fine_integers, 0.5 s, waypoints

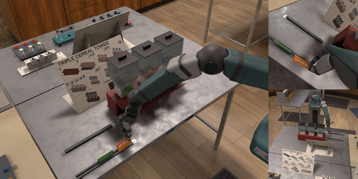R 584 368 855, -42 19 -89, 90 -4 -44, 0, tips 16 38 124, 17 53 126, 7 44 66. Base. Camera -35 798 1811, 59 -46 -66, -64 -77 -4
58361,36809,85541,-19802,-18158,2575,0,1550,3807,12383,1707,5251,12584,659,4403,6560,0,0,0

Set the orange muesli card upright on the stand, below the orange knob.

60562,29193,89104,-20278,-18825,849,0,1647,4490,12183,1816,4435,12305,659,4406,6311,-3,0,-1
